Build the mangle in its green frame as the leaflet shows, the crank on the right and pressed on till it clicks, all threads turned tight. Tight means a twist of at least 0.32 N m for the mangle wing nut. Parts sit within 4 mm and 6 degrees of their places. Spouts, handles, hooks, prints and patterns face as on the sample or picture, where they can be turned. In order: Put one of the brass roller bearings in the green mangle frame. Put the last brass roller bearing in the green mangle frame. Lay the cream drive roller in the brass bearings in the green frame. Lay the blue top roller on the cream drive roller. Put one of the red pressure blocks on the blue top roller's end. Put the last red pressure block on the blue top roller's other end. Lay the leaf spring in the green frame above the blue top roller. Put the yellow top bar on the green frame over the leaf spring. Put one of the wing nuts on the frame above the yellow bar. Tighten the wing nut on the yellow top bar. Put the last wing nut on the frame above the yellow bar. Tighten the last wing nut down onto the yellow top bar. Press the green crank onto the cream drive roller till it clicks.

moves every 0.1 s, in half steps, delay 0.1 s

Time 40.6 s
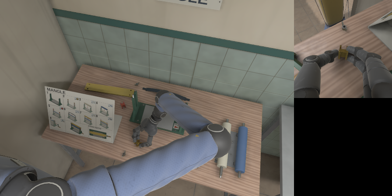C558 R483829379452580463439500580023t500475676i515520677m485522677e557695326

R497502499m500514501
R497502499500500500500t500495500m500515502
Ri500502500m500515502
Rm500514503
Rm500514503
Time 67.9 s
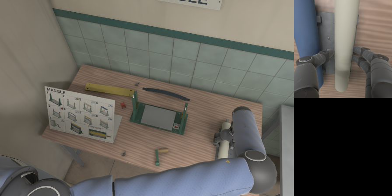C558 R610826373500600500404500528055t500460676i515539678m485538678e573671293

Rt500505500i500495500
Rt500505500i500501500
Rt500506499i500495499m500494499
R497492499t500517495i500486496m500484496
R497474499t500527490i500476493m500476493e501494508
R497452499t500530488i500475492m500474492e503476503
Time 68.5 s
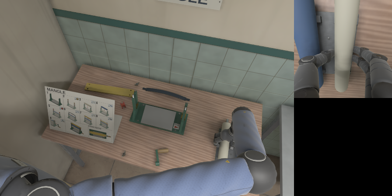C558 R610826373500600500404500528047t500466677i515535678m485535678e574671293

R496426502t500531488i500474493m500474492e505468487
R494402500e508464477
R495386498e509458475
R497374503
R499374503
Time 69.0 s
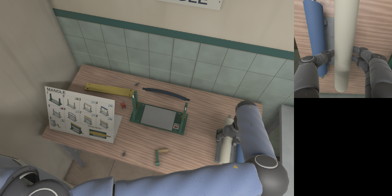C558 R610809373501600500404501528045t500467676i515534678m485534678e576661285

R497376503
R491380504498496501500e502460484
R485386506498494501500e500460494
R475396513498490501500
R465410519500486500500
